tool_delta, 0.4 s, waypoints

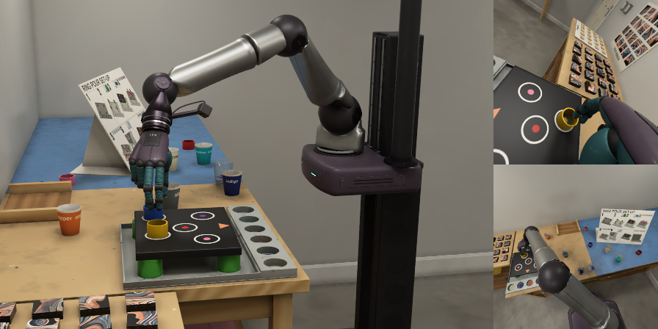R -178 440 1398, 2 100 -1, -10 0 -100, 75, tips 15 2 125, 24 92 126, 7 92 125, -10 40 64, -21 39 57. Base. Camera 1399, 0 25 97, 100 -1 0

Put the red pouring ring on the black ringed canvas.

R485367465500500509501t500500500i500500500m500500500r500500503l500500502 B500500500
